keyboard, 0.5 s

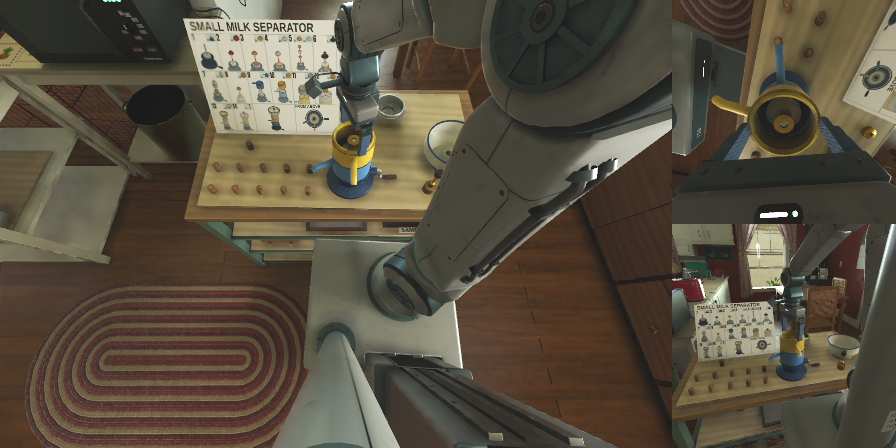R 42 463 414, 1 100 -1, -36 1 93, 100. Base. Head 3 69. Camera 678, 0 93 36, 100 0 0

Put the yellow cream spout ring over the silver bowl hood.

> f2 z10
